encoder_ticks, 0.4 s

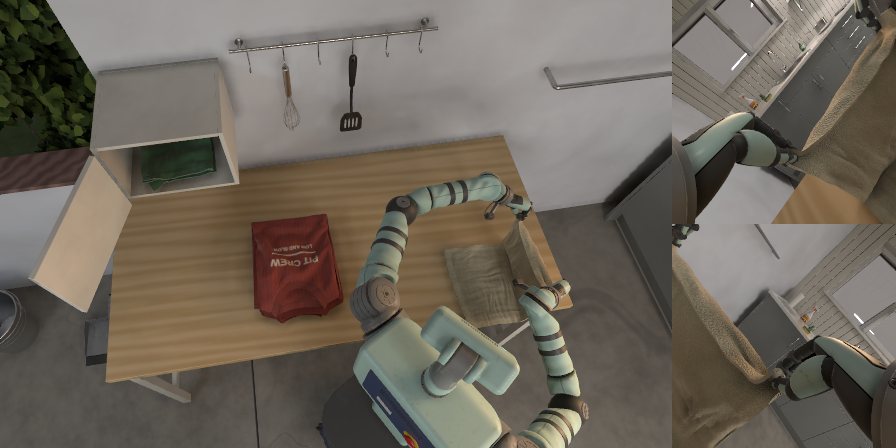R joints 56 18 -44 101 43 -124 109, 555 -41 1004, 29 -6 -95, 93 -20 30, 0, tips 13 35 103, 19 45 105, 7 44 104. L joints 71 51 -60 63 121 -44 -24, 673 196 1004, 21 -22 -95, -67 67 -30, 0, tips 15 -38 105, 19 -45 106, 3 -40 105. Torso joints 282. Base. Camera -251 11 2335, 29 36 -89, 78 -63 0
2689,2256,1547,3196,2535,636,3288,0,13,35,103,19,45,105,7,44,104,2852,2632,1365,2766,3422,1544,1780,0,15,-38,105,19,-45,106,3,-40,105,282,0,0,2048

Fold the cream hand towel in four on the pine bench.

2697,2282,1525,3160,2525,708,3272,0,18,66,84,15,22,92,4,34,98,2861,2574,1367,2682,3420,1532,1748,0,18,-73,84,14,-16,90,5,-29,97,283,0,0,2048
